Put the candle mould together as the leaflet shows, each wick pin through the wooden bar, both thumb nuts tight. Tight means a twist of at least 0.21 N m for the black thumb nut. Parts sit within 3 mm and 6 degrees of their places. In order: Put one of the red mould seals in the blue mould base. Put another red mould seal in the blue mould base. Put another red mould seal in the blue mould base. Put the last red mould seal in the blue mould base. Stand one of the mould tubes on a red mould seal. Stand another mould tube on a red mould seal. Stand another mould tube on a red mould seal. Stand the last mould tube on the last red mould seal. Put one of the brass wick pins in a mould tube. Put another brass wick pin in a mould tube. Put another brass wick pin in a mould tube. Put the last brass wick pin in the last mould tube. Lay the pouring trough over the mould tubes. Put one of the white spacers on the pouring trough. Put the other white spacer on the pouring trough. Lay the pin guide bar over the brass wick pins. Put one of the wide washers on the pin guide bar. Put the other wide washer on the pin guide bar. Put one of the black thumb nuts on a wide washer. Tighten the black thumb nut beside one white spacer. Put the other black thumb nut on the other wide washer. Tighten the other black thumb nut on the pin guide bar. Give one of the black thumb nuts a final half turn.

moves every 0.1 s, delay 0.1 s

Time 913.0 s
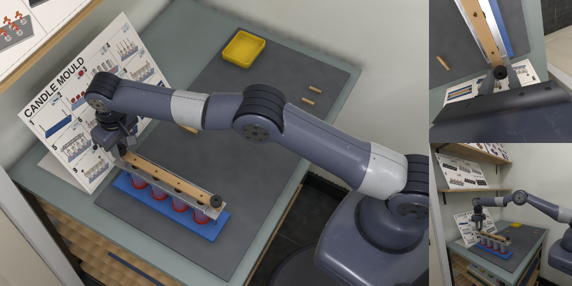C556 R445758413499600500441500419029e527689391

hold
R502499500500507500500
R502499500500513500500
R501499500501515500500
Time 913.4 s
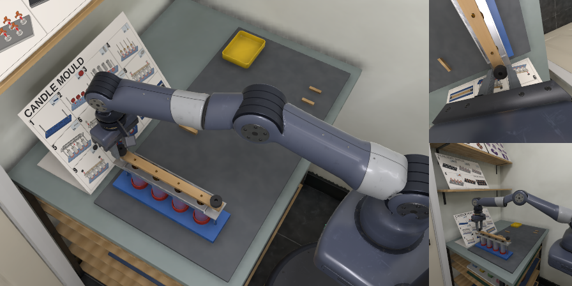C556 R445758413499600500437500422029e527689391

R501499501501514501500
R502499501500510501500
hold
hold
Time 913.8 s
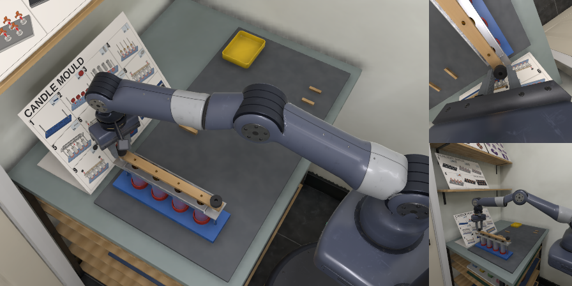C556 R445758413499600500425499434028e527688391

R502499500500502500511
hold
hold
hold
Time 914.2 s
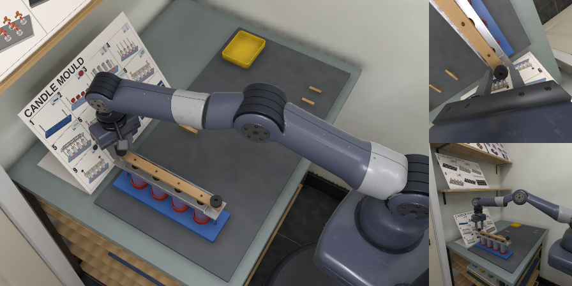C556 R446758413499600500424500435039e527688391

hold
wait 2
R501494501
R502489500
R506482497500499500500
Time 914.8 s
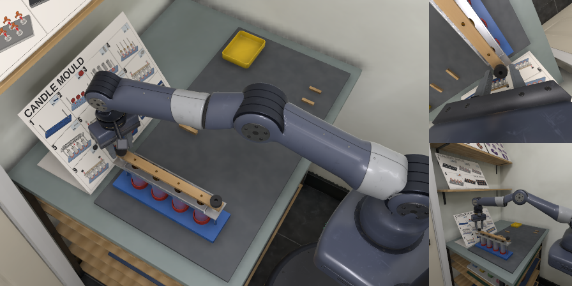C556 R445757413499600500423499436039e527688391

R513479493500499500503
R524485487500498500500
R536495480500497500500
R543499475500496500500
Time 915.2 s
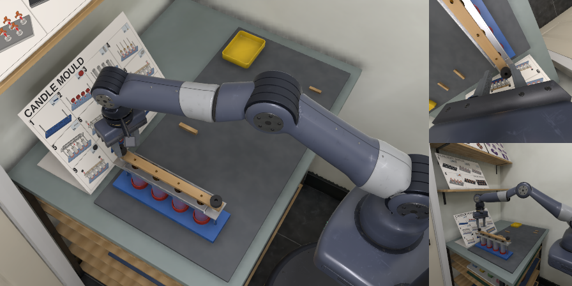C556 R453751409499600500425500434042e532678388

R545500474500496499500
R546501475499496499500
R545502475499496499500
R546501474500496500500
